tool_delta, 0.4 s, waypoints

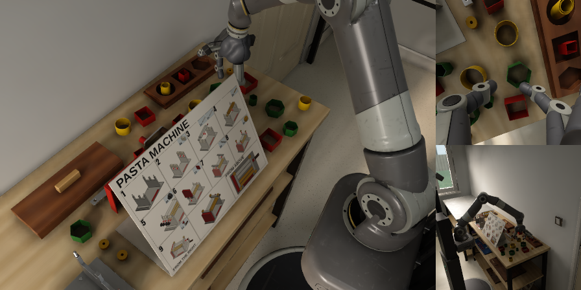R 68 818 888, -11 99 -1, -46 -4 89, 40, tips 0 -33 176, 30 124 157, 0 31 178, -30 125 157. Base. Camera 915, 4 79 61, 100 -5 0

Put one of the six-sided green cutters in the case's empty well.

R466479497494500550499t500500500i500500500m500500500r500500500 B500500500
